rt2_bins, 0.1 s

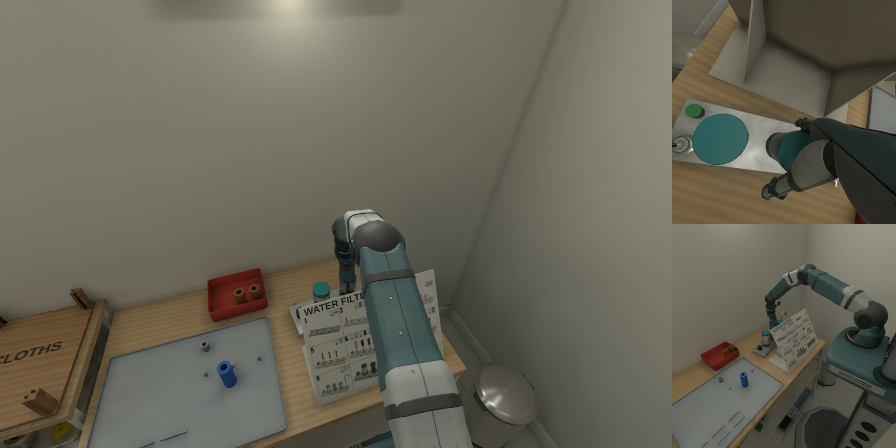R 698 -127 132, 55 -23 -80, -74 30 -60, 96, tips 15 20 128, 26 140 102, 4 143 112. Base. Camera 22 146 940, 74 -25 -62, -32 -95 0

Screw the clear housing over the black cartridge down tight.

0 128 128 128 128 128 128 0 127 131 128 128 126 130 128 127 129 128 128 128
